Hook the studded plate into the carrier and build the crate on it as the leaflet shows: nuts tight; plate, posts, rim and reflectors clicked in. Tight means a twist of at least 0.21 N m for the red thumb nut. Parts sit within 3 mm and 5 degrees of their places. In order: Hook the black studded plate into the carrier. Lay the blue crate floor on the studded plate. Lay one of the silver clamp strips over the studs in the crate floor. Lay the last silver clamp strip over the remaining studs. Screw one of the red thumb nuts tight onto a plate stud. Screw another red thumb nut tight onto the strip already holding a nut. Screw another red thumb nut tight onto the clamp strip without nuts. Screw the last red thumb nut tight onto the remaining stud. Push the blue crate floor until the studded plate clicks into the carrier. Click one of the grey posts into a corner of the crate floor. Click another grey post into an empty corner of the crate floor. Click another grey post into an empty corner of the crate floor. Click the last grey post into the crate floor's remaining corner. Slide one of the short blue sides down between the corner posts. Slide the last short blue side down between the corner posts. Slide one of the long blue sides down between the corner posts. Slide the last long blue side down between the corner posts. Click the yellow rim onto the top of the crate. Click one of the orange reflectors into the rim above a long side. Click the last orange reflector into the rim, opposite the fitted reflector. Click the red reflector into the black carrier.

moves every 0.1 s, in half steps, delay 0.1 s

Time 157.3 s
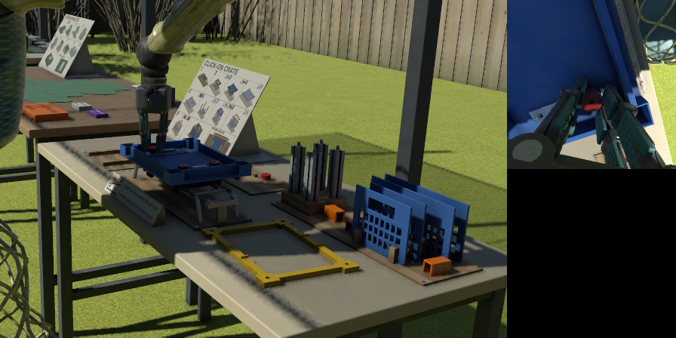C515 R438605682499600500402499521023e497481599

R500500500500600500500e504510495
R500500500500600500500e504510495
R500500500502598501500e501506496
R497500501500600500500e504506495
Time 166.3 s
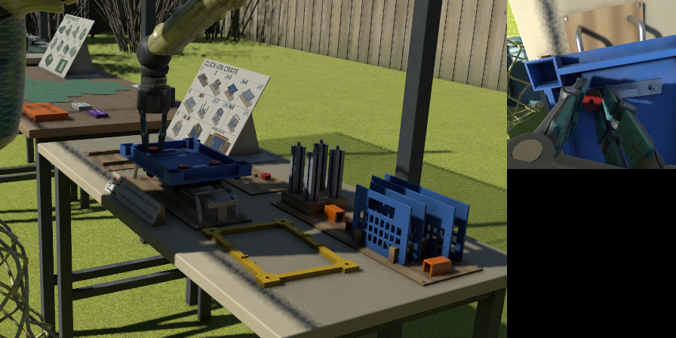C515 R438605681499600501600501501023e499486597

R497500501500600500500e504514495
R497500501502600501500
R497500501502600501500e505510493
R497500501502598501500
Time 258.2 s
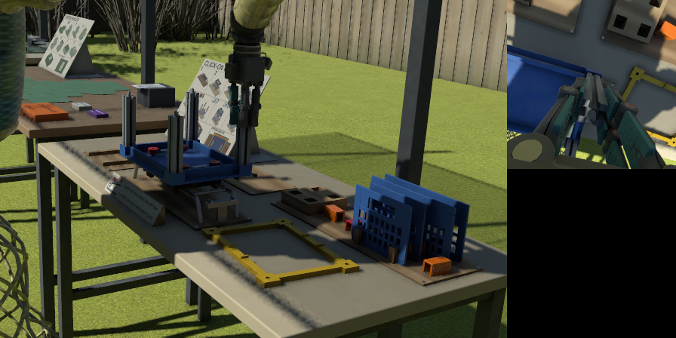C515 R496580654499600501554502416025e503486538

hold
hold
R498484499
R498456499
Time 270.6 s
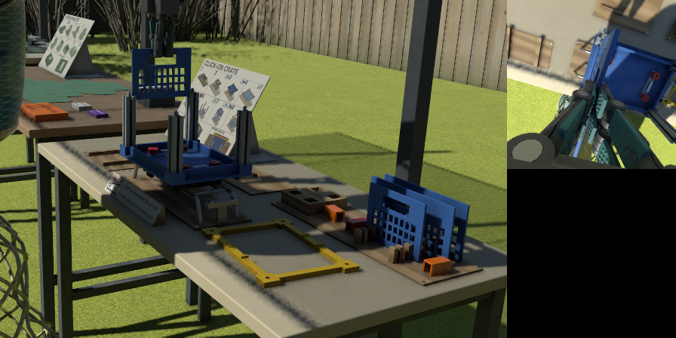C515 R441548696499600501555501416004e492455592

R500590500e515550522
R501594498e513548524
R501582498e510542519
R499566497
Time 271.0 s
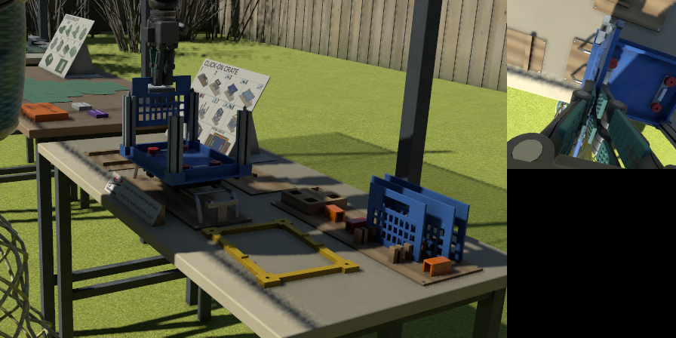C515 R441568696498600501554502416004e494464596

R500544500
R502528501
R501512498
hold
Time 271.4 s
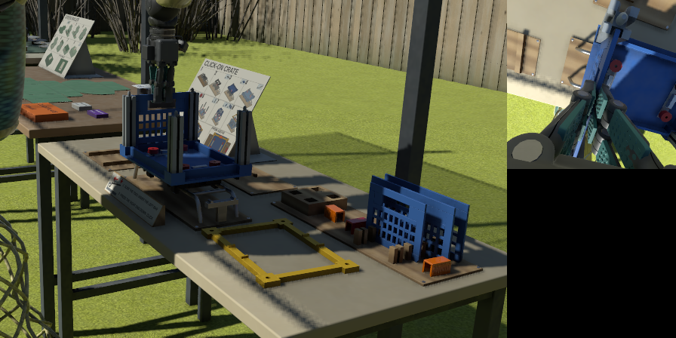C515 R441577696498600500555501416004e495469600

R501500498
hold
R501500498500500500512
hold
R500500500
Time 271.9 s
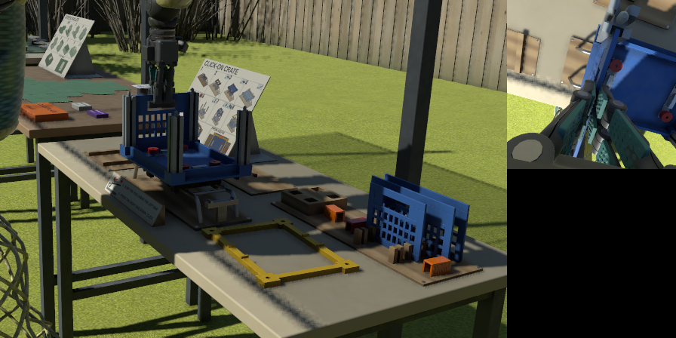C515 R441577696498600501554501416008e495469599

hold
R500494500
R500468500500498500500e500488489
R506440496500494500506e498476476
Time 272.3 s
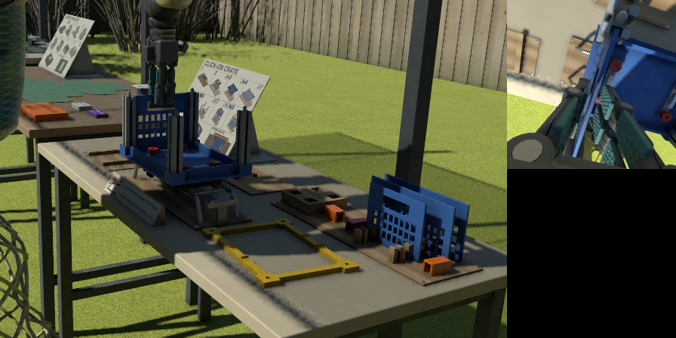C515 R441577696498600501554501416018e495469599

R529436479500484500500e503474450
R555452458498474499500e512484426
R575474446500470500500e518502413
R581492440500472500500e518510409
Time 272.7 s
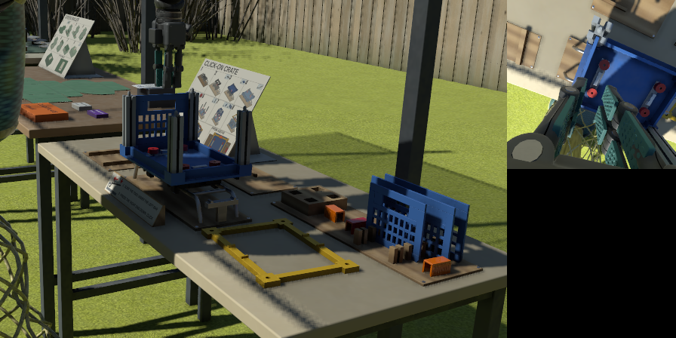C515 R447565691499600500564501423024e496464589

R584502439498474499500e515514410
R584502439498474499500e512518413
R584504439498474499500e510518414
R584504439498476499500e505518421
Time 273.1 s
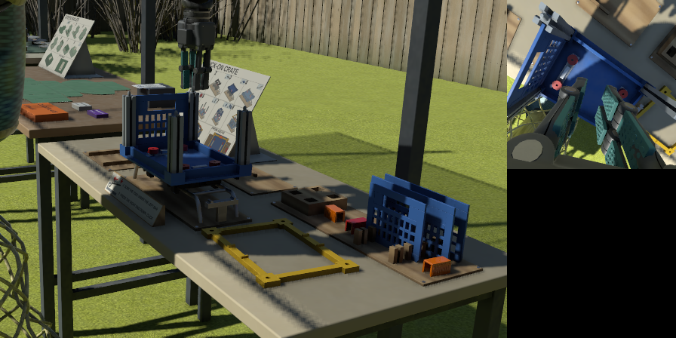C515 R466564678499600500579501438024e500468568

R584504439498476499500e501514420
R581504440500474500500e498516423
R581504440500474500500e497518427
R584504439498476499500e495518430
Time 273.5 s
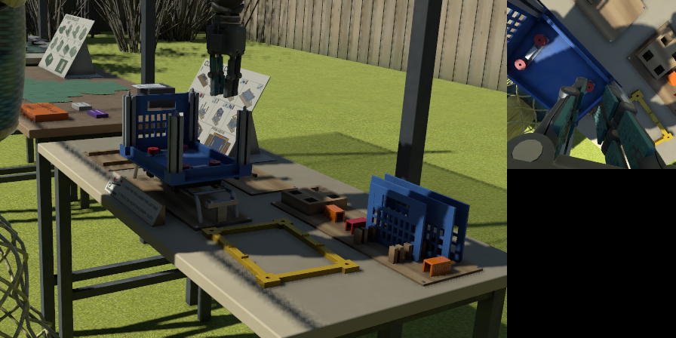C515 R485565665499600500589501455024e501471550

R584506439498476499500e493518436
R581510440498474499500e493520442
R582510442499474497500e492520444
R582512442501476498500e491520448
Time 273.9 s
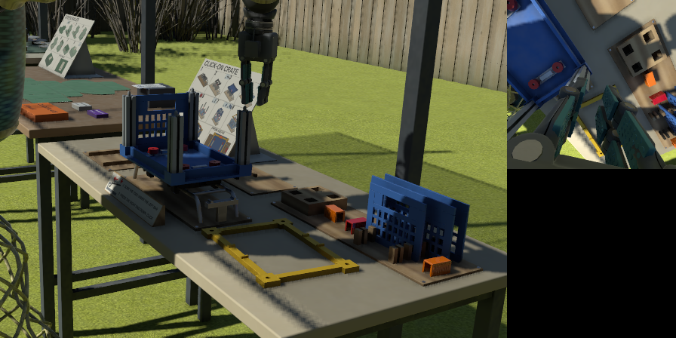C515 R504567651498600500596501472024e500476536

R581516440500476500500e491518454
R581516440498476499500e492522457
R581516440499474497500
R580518442501474498500
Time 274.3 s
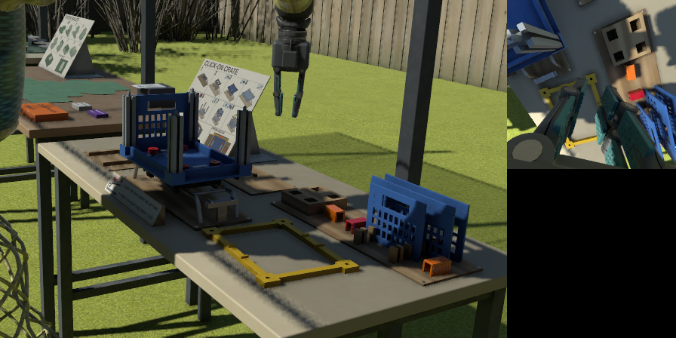C515 R523570638499600500600501491024e498481525

R583518440500476500500e494522470
R582516442498476499500e494522475
R583516440499474497500e495518479
R580516442501474498500e496518482
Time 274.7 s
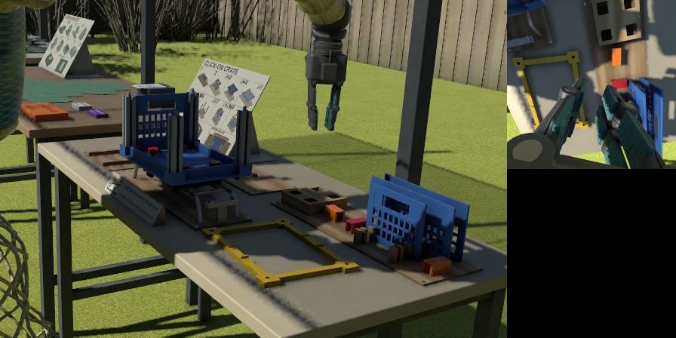C515 R541574625499600500599501510024e497485518

R580516442501476498500e497514486
R580516442499476497500e499516491
R582516442498474499500e501520496
R580520444500472500500
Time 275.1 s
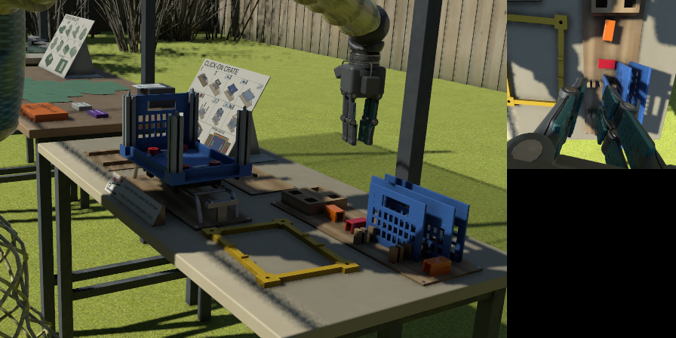C515 R560578612500600500596500529024e496489515

R575534446501472498500
R566546452499472497500
R542562471499478497500e510536514
R518568492501488498500
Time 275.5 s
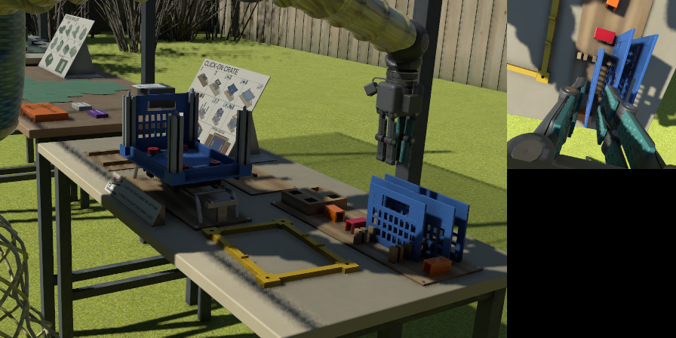C515 R577586600499600500587501549024e497494516

R504544499
R499512502499498497500
hold
hold
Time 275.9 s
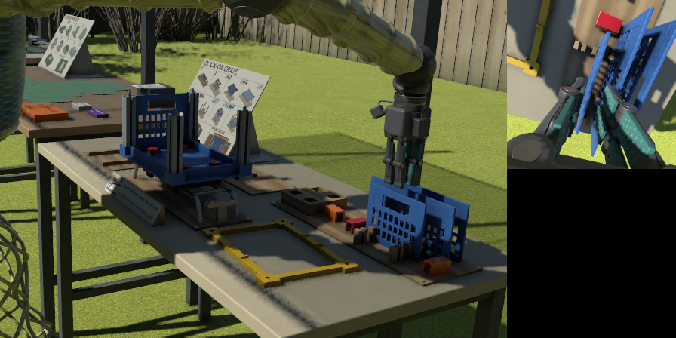C515 R579596598500600500584500554024e498498518

hold
hold
R497512501
R496526501502502501500
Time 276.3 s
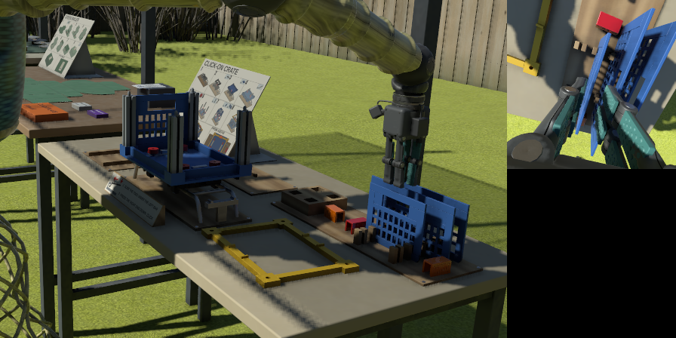C515 R579596598500600500584500554024e498498518

R496534501
R498532499
R499530502
R499528502
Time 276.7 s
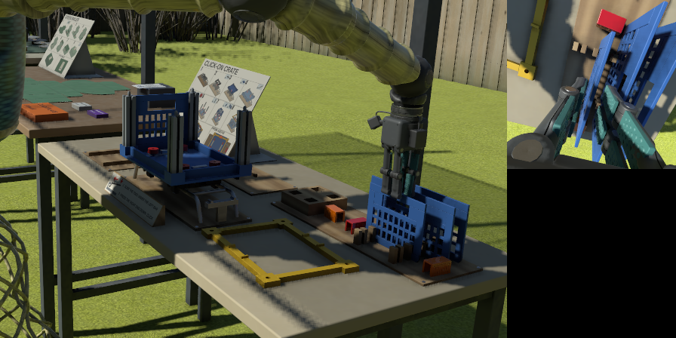C515 R579602598500600501585500553024e499501519

R497516501e503514503
hold
R500500500
R499500502500500500476
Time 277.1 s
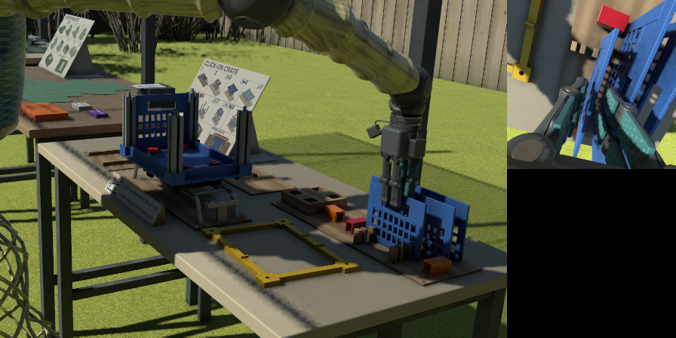C515 R579606598500600501585500553024e499503520

hold
hold
R498498499
hold
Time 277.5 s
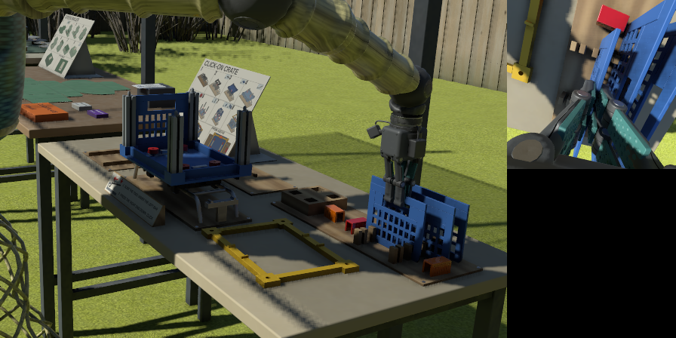C515 R579606599500600501585500553004e499503520

hold
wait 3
R497496501
hold
hold
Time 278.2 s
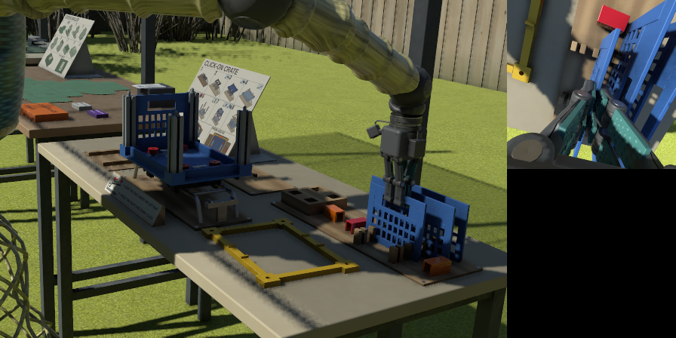C515 R579606598500600501585500553004e499503520

R499498502
hold
R499492502
R497468501
R495438502498502499500
R480422510498514499500e488464479
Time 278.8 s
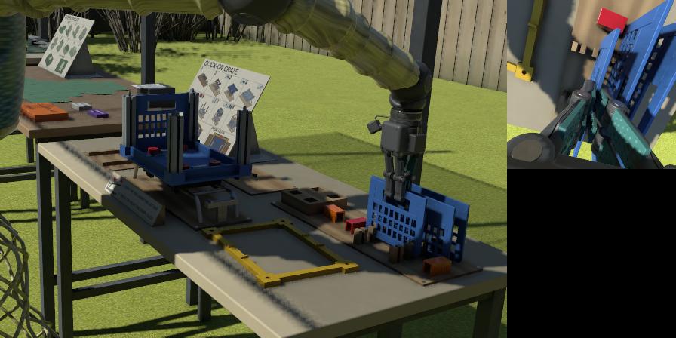C515 R579602599500600500585500553004e499502519

R457420519500526500500e488466474
R440430525499532502500e485468471
R429440532499536502500e487472476
R419448537499536502500
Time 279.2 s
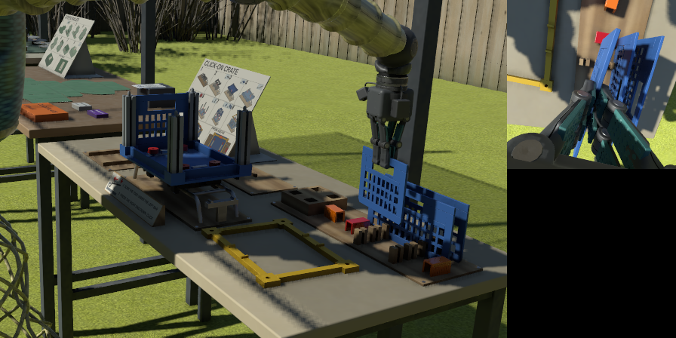C515 R569586603500600500594500535004e496494514

R414450539501534503500
R411448540502534501500
R412450539500536500500
R412450539499536502500e492476493
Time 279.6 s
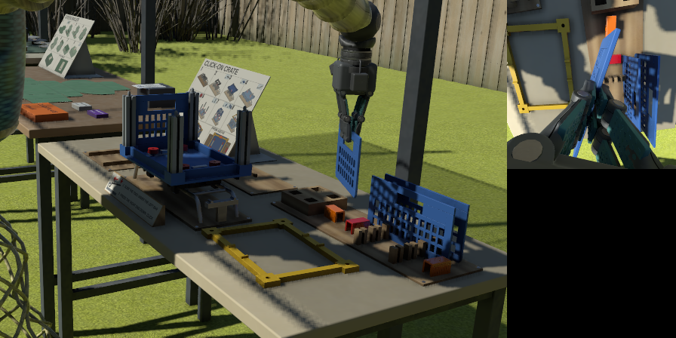C515 R550574611500600500600499509004e493487509

R411450540499534504500e494482494
R411450540501534503500
R412452539501534503500
R409450540499534502500
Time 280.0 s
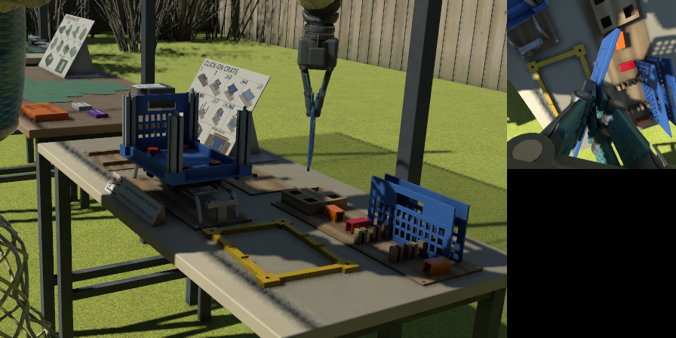C515 R531564619500600500599500483004e492482507

R411450540499534502500e499474510
R411448540499536502500e500474513
R411448540502536501500e500470519
R411450540502534501500e499466521
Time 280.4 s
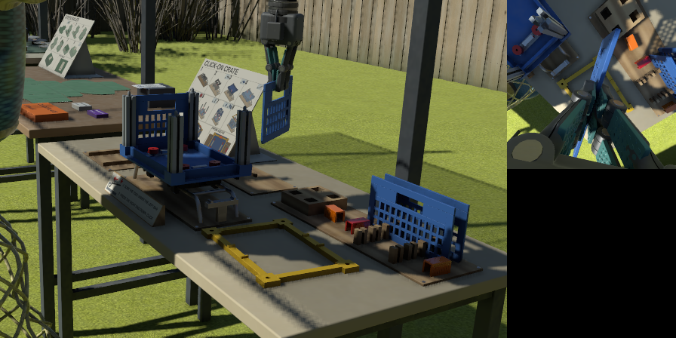C515 R512552627500600500591500458004e491475509

R411450540501534503500e499464525
R411450540499534502500e502460530
R413452541499534502500e502458537
R419460537501536503500e499460533
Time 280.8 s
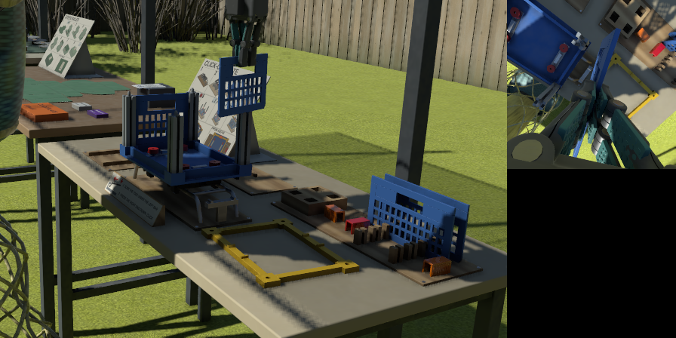C515 R492542635499600500577501436004e491467514

R428472534501536503500e499466532
R441502528502534501500e505482534
R457528521502528501500
R474526512499516502500
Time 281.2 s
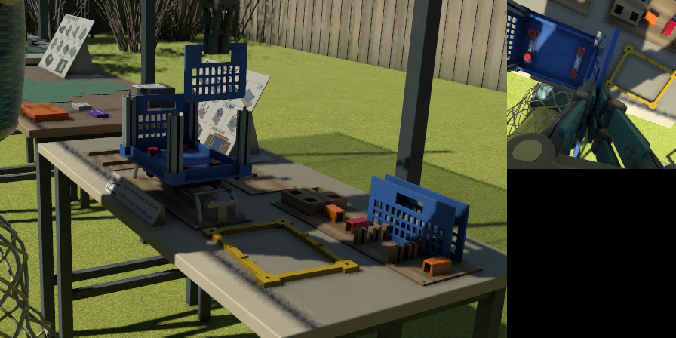C515 R478539641499600501558501419004e491460522

R492508504
hold
hold
R504510501
